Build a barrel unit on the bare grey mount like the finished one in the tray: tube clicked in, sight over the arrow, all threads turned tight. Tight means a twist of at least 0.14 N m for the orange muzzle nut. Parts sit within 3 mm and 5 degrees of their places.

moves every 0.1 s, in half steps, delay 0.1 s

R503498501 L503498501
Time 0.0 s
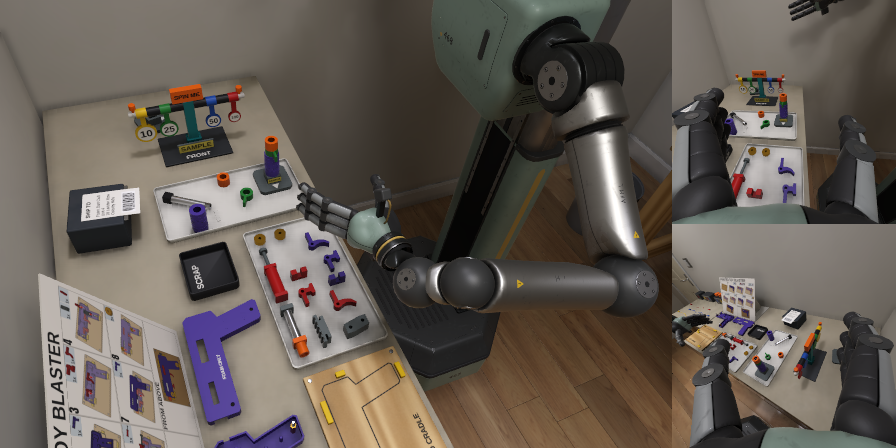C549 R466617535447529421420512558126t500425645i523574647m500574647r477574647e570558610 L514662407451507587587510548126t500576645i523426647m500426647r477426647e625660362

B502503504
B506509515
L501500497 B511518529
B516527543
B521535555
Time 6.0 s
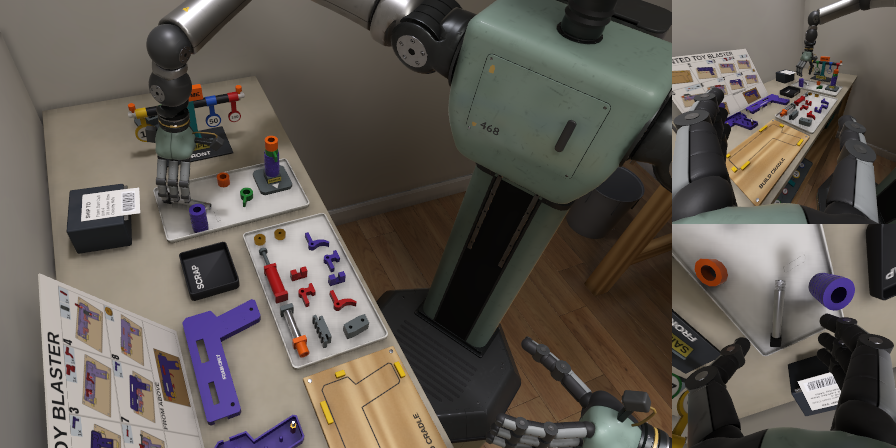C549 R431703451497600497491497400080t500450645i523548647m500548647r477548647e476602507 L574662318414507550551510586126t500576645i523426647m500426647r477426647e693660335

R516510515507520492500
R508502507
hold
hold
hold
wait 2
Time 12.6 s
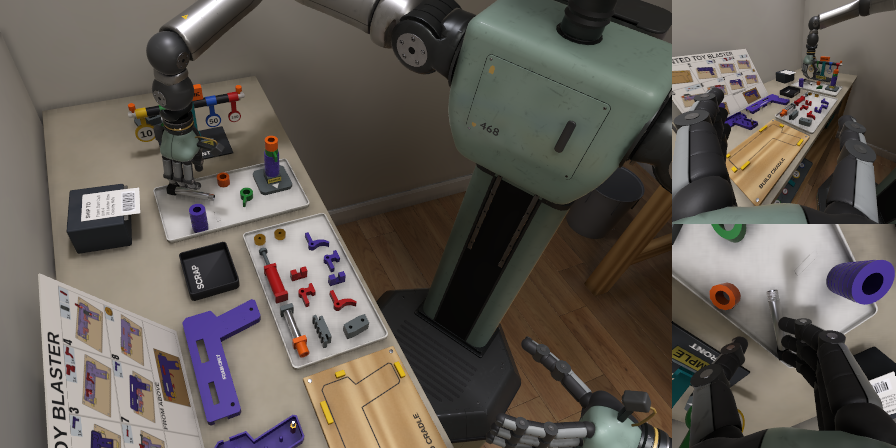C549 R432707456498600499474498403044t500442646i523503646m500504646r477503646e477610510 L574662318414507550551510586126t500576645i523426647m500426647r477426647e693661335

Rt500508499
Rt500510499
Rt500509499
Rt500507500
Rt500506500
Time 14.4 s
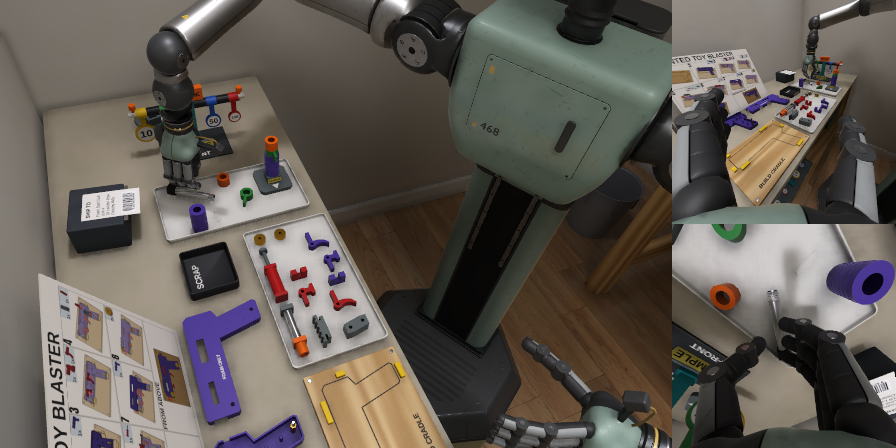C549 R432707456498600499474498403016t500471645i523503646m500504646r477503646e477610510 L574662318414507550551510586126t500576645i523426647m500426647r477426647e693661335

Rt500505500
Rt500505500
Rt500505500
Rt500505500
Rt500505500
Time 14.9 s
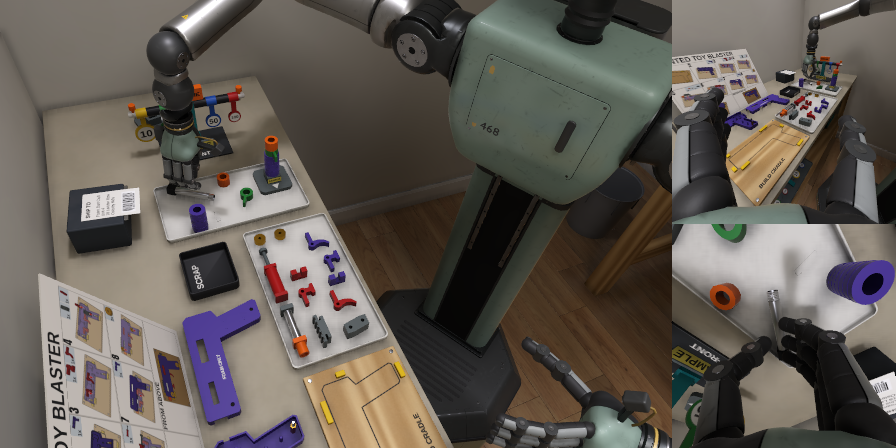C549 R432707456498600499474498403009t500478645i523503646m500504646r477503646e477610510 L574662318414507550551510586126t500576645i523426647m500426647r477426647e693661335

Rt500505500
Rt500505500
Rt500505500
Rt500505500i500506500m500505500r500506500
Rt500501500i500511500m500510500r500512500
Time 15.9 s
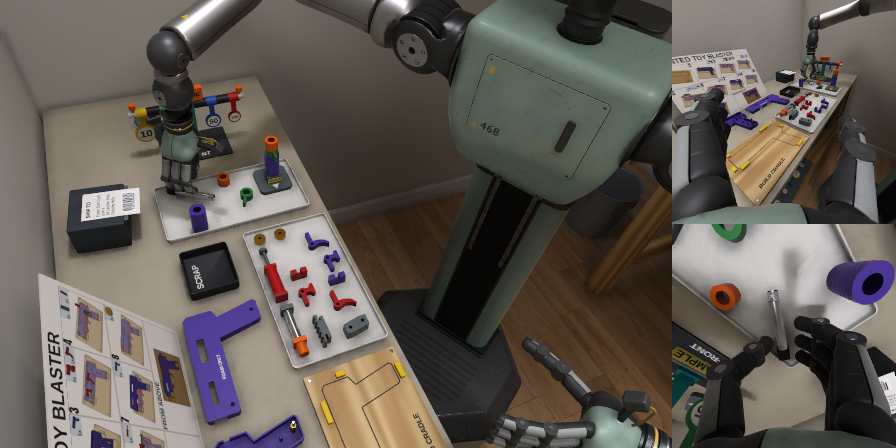C549 R432707456498600499474498403031t500475645i523524646m500524646r477524646e477610510 L574662318414507550551510586126t500576645i523426647m500426647r477426647e693661335

hold
hold
hold
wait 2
R514512502500494500500e499492498
R523524502502490499500e497488495
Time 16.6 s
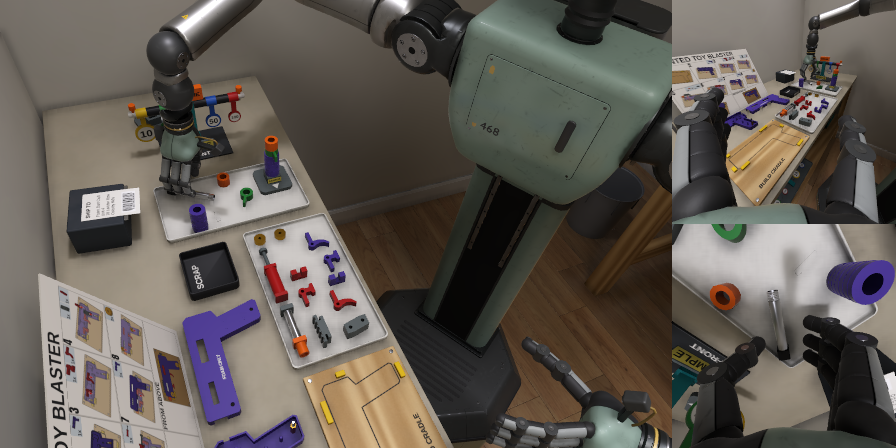C549 R432707456498600498474498403043t500469645i523530646m500530646r477530646e477609510 L574662318414507550551510586126t500576645i523426647m500426647r477426647e693660335

R519518502e498492496
Re499498498
hold
hold
R510516502499496498500t500502500i500499500m500499500r500499500e496500491
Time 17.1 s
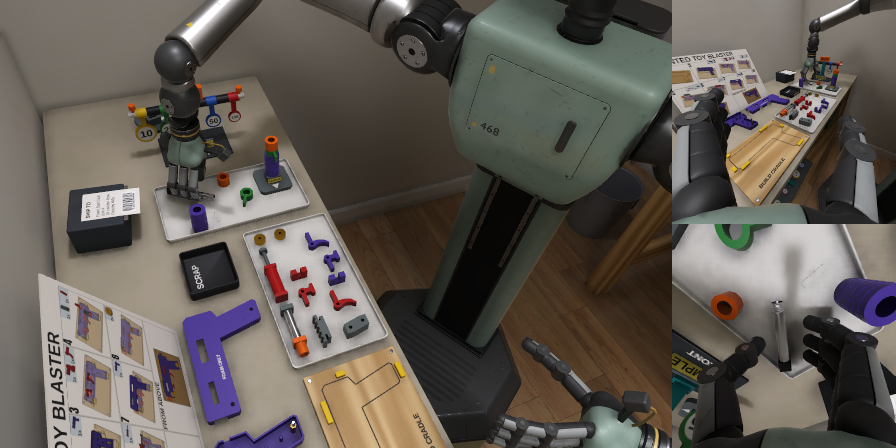C549 R435711456499600499478499402043t500469645i523530646m500530646r477530646e477608509 L574662318414507550551510586126t500576645i523426647m500426647r477426647e693660335

R516534501501494497500t500505500i500496500m500495500r500496500e491494486
R513536500
R504526500500498500500t500505500i500496500m500495500r500496500
R503514501t500505500i500496500m500496500r500496500
Rt500505500i500496500m500496500
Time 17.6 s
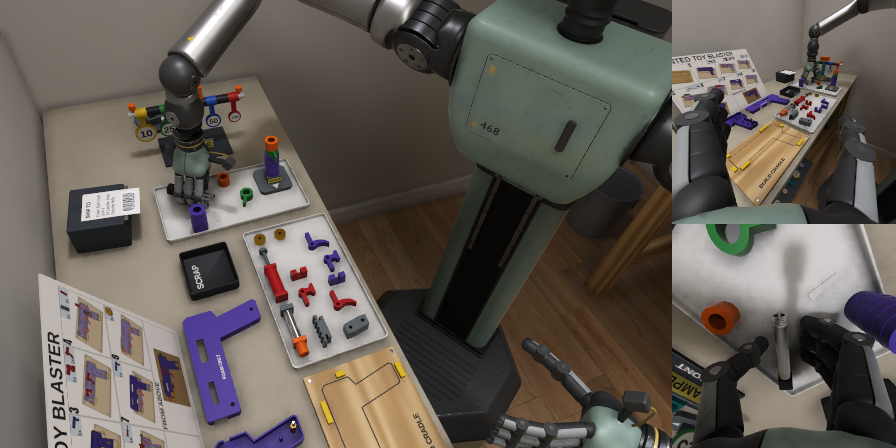C549 R437718456500600501481501402034t500473645i523526646m500525646r477526646e475606506 L574662318414507550551510586126t500576645i523426647m500426647r477426647e693660335

Ri500496500m500496500r500496500
Rt500505500i500496500m500496500
Rt500505500i500496500m500496500r500496500
Rt500505500i500496500m500496500
Rt500505500i500496501m500496501r500497501
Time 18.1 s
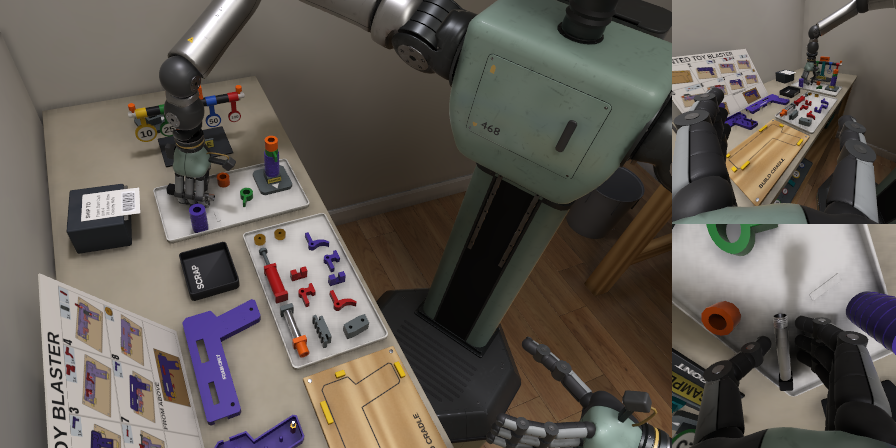C549 R437717456500600501481501402025t500476645i523520646m500519646r477521646e475606505 L574662318414507550551510586126t500576645i523426647m500426647r477426647e693660335

Rt500505500i500496501m500496501r500497501
Rt500505500i500496500m500495500r500496500
Rt500505500i500494500m500494500r500495500
Rt500505500i500494500m500494500r500495500
Rt500505500i500495500m500494500r500495500
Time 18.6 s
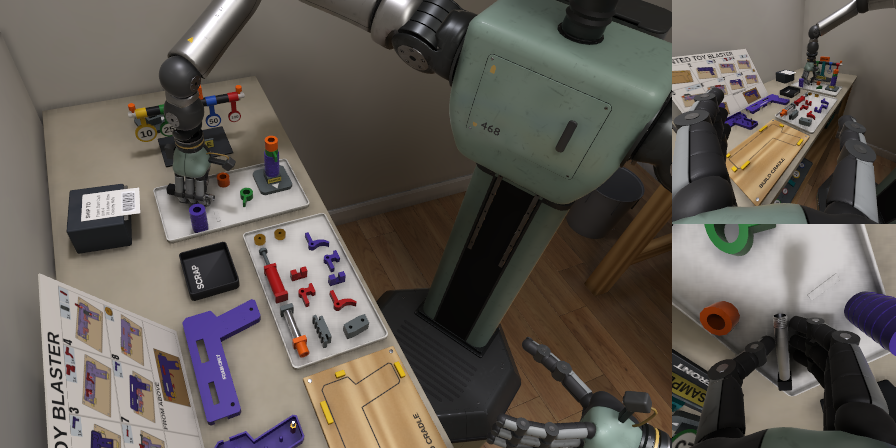C549 R437717456500600501481501402014t500481645i523514647m500513647r477516647e475606505 L574662318414506550551510586126t500576645i523426647m500426647r477426647e693660335

Rt500501500i500494500m500499500r500495500
Ri500499499m500500499r500495500
Rr500495500
Rt500508497i500495498m500495498r500497499
Rt500520492i500488496m500488496r500492496
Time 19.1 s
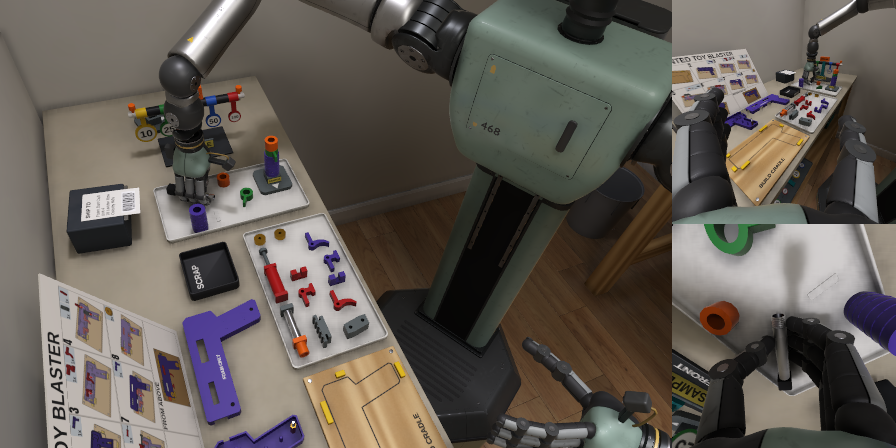C549 R437717456500600501481501402012t500481645i523510647m500511646r477510647e475606505 L574662318414506550551510586126t500576645i523426647m500426647r477426647e693660335

Rt500530484i500483493m500483493r500486493
R501502502t500530484i500483493r500486493
Rt500527486i500485494m500486494r500488494
hold
Rt500526487r500487494
Ri500485493
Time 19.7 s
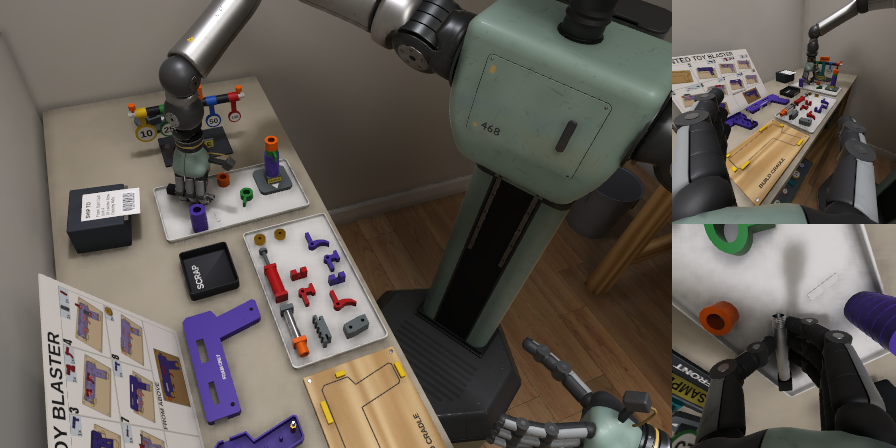C549 R437717456500600500481500402009t500483644i523509647m500510646r477510646e475606506 L574662318414507550551510586126t500576645i523426647m500426647r477426647e693660335

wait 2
R502492504
R502478504e505492506
R497462508498506501500e508470507
R492446511496512502500e511448504
R489438514496514502500e513444505
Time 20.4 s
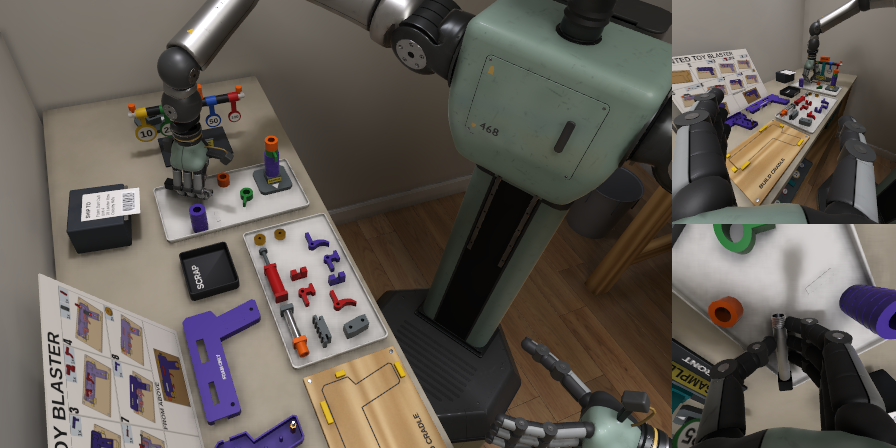C549 R435711457500600498477498403009t500483644i523509647m500510646r477510646e477601507 L574662318414507550551510586126t500576645i523426647m500426647r477426647e693661335

R481420520495524504500e523436511
R470402525491534509500e535424519
R464392532486540509500
R462392540483544510500m500485493
R457396549477546513500
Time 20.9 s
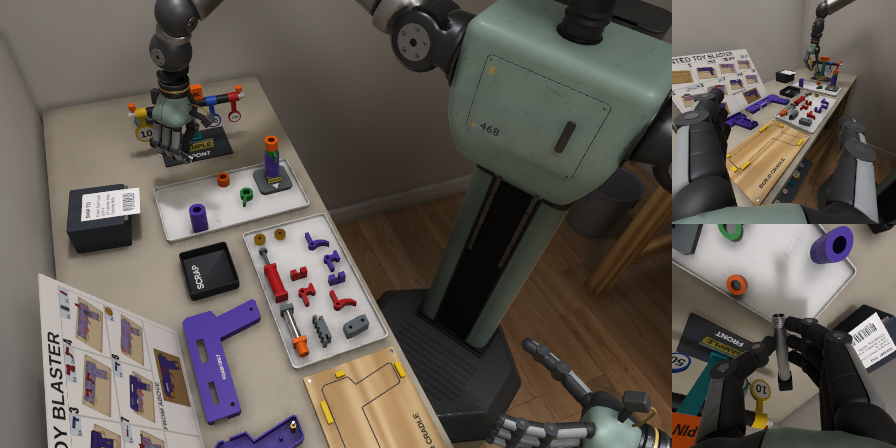C549 R426685463490599490448486416009t500483644i523509647m500510646r477510646e488582514 L574662318414507550551510586126t500576645i523426647m500426647r477426647e693661335

R456402556470548516500
R451410565462550518500
R450422572456552519500
R451438579450552517500
R453452584444550518500e572540563
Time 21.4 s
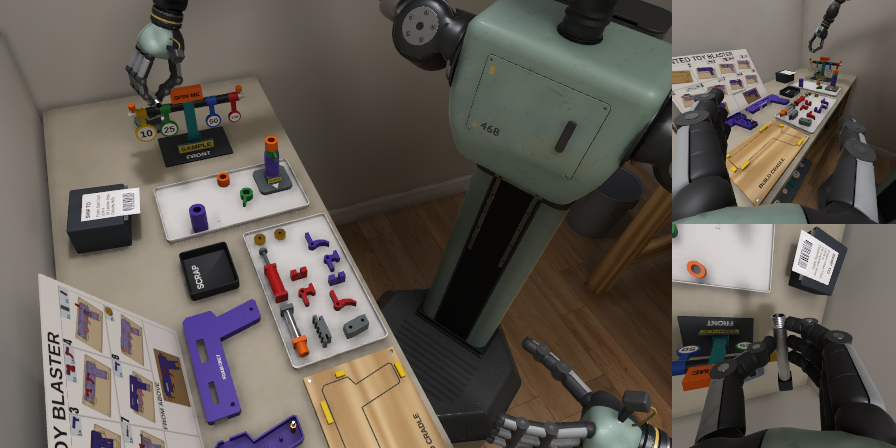C549 R411662480465587465422452460009t500483644i523509647m500510646r477510646e508580531 L574662318414507550551510586126t500576645i523426647m500426647r477426647e693661335

R458474584439546516500
R462492584436542515500
R469512579436538510500
R472524577435536508500
R480538569435532507500
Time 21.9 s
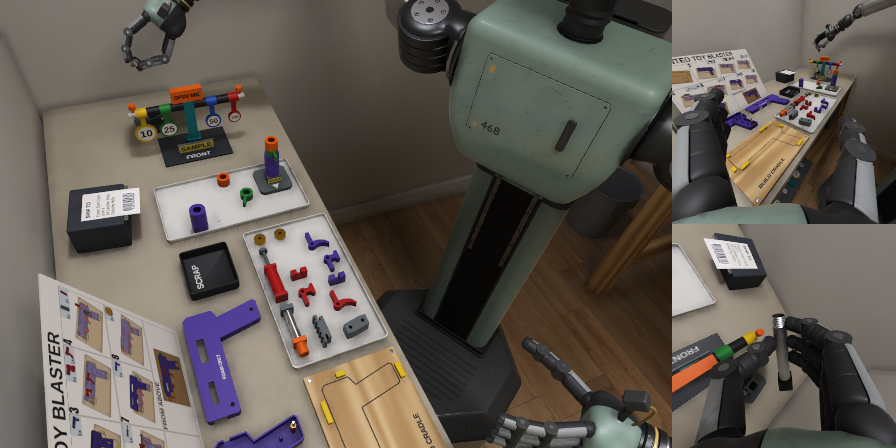C549 R400661502439553442424440525009t500483644i523509647m500510646r477510646e521603544 L574662319414507550551510586126t500576645i523426647m500426647r477426647e693660335

R485550567434528505500
R491562560439526502500
R494578554442526499500
R497592541450524497500
R501598530460522495500
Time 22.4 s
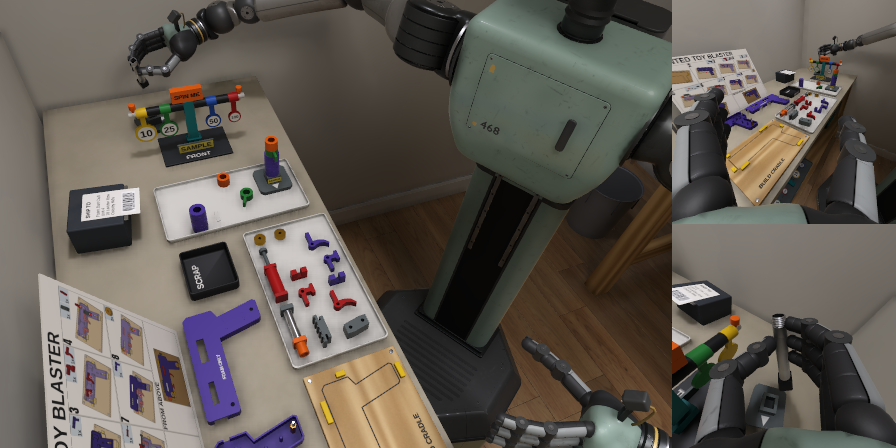C549 R396679517423519439436468570009t500483644i523509647m500510646r477510646e526638543 L574662319414507550551510586126t500576645i523426647m500426647r477426647e693660335

R502582519472518493500
R502556510485512496500
R504528505492506497500t500525488m500484492
hold
R503498501
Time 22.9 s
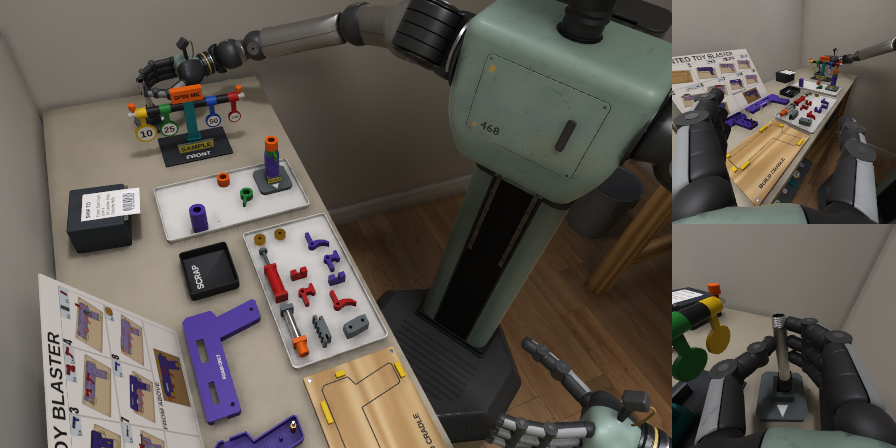C549 R396692520418513444443482580009t500483644i523509647m500509646r477510646e526651538 L574662318414507550551510586126t500576645i523426647m500426647r477426647e693660335

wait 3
R500498500
R497502499
R495506498502500499500
R496508497
R502508499
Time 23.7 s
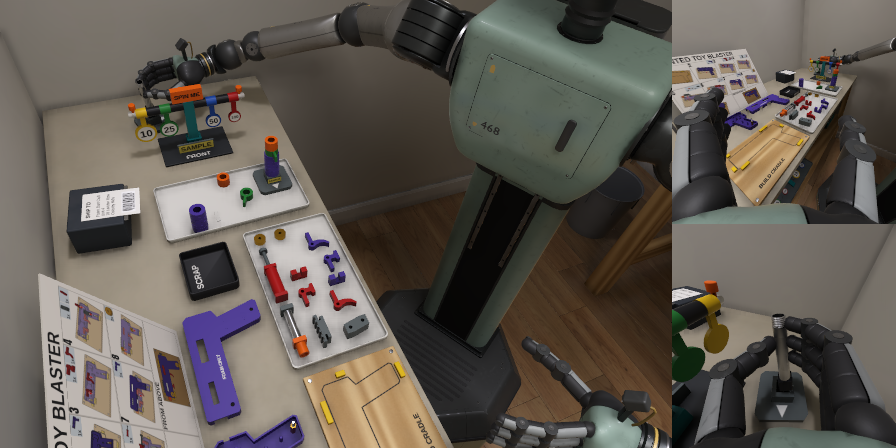C549 R395694520418514444443481580009t500483644i523509647m500509646r477510646e525651537 L574662318414507550551510586126t500576645i523426647m500426647r477426647e693660335

R503510501
R503508501
R503504501
R503498501
hold
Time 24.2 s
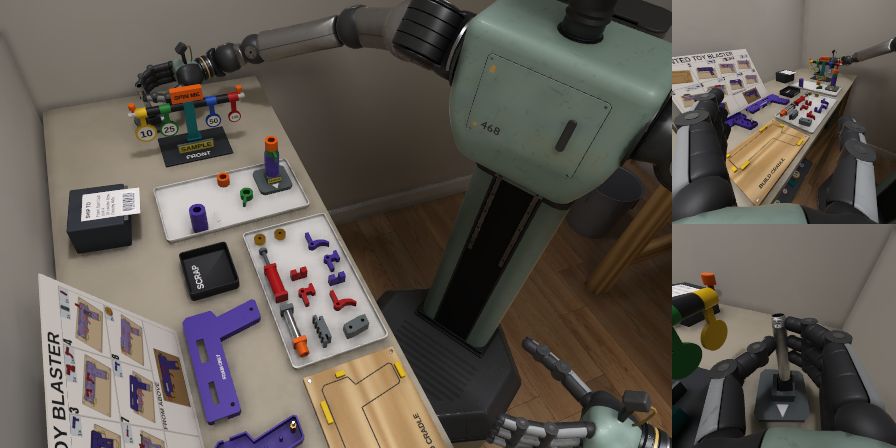C549 R395695520418514444443481580009t500483644i523509647m500509646r477510646e524652537 L574662318414507550551510586126t500576645i523426647m500426647r477426647e693660335

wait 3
R503498501
R502498499
R502498495
R502498490498500501500
R502498495494500501500
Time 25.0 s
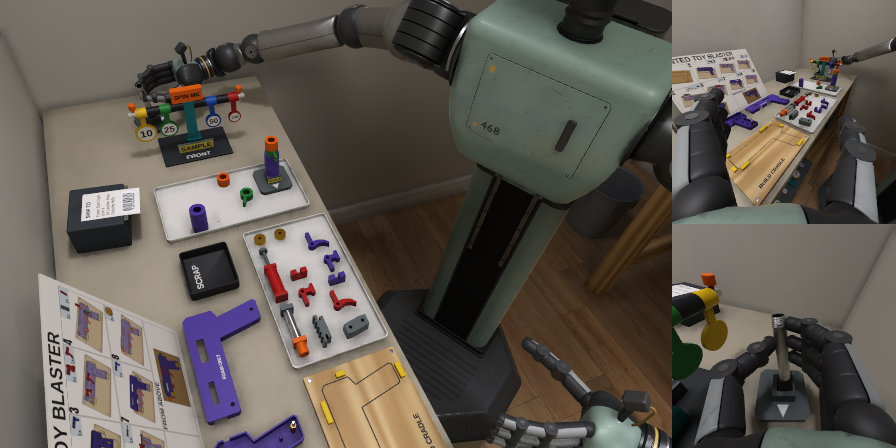C549 R395695519418514444443481580009t500483644i523509647m500509646r477510646e525652537 L574662318414507550551510586126t500576645i523426647m500426647r477426647e693660335

R502502504490500502500
R502504510487500502500
R502504510486500502500
R504504509486500502500
R504504509486500502500
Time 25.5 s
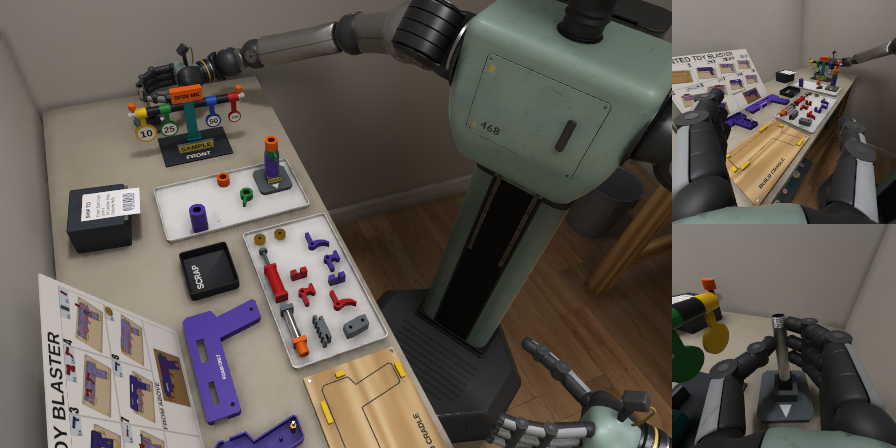C549 R395696521418507443443489581009t500483644i523509647m500509646r477510646e523657533 L574662318414507550551510586126t500576645i523426647m500426647r477426647e693660335

R504504509486500502500
R504504509486500502500
R505504511486500502500
R502504510486500504500
R503506505
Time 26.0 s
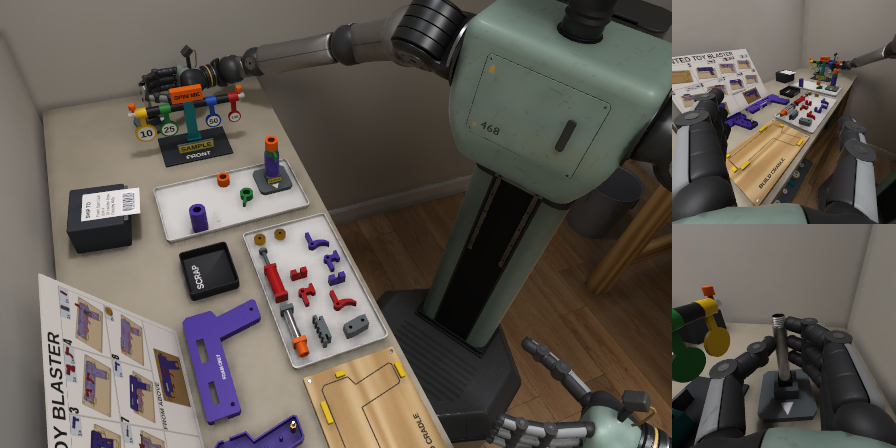C549 R395698523418498443443499582009t500483644i523509647m500509646r477510646e520662529 L574662318414507550551510586126t500576645i523426647m500426647r477426647e693660335

R503508501t500525489m500483492
R503508501
hold
hold
Rt500523490i500487494m500485493r500488495
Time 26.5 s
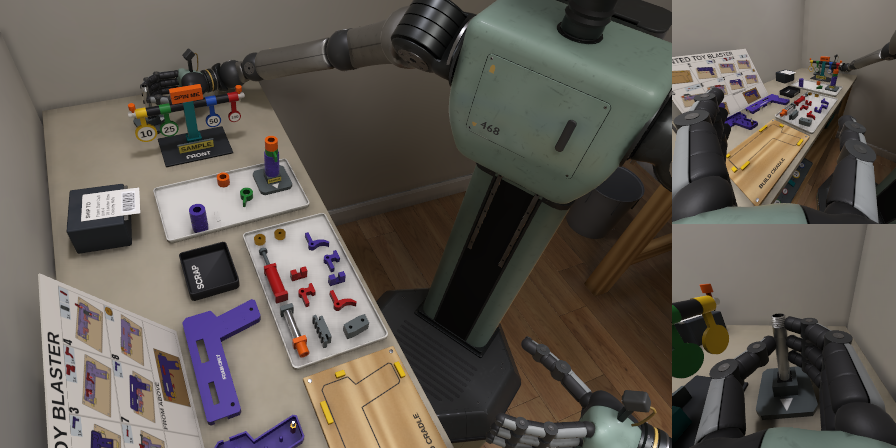C549 R395700524418496443443500582009t500483645i523509647m500509646r477510646e519662528 L574662318414507550551510586126t500576645i523426647m500426647r477426647e693660335

Rt500510496i500494498m500493497r500495498
Rt500500499i500501500m500500501r500501500
Rt500499500m500501500
Ri500501500r500501500
Rt500500499i500501500m500501499r500501500
Rt500499500i500502500m500502500r500502500
